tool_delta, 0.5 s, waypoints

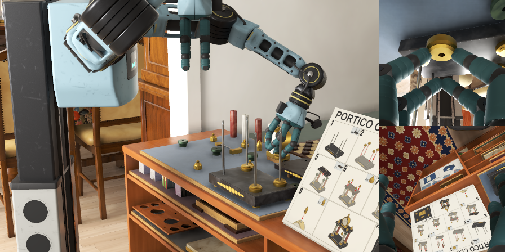R 8 179 1231, 0 100 0, 1 0 100, 112, tips 19 -66 131, 19 66 131, -19 66 131, -19 -66 131. L 220 491 1643, -48 87 -14, 27 0 -96, 21, tips 19 18 130, 19 -19 131, -19 -6 126, -19 7 127. Base. Camera 603, -1 25 97, 100 2 0

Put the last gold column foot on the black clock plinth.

R500499500500500500500i500500500m500500500 L460492456523499540484t500485494i500524489m500508496r500491495 B500500500
